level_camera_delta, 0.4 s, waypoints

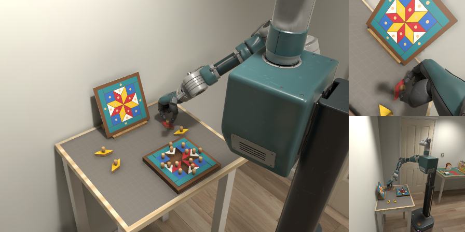R 4 879 1140, 0 100 1, -81 0 59, 11, tips 15 28 124, 15 65 126, 7 43 74, -10 40 66, -21 39 59. Camera 923, 2 61 80, 100 -3 0

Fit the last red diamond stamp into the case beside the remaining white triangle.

R500514500500500500492t500505500i501492500m500500500r500500500l500500500
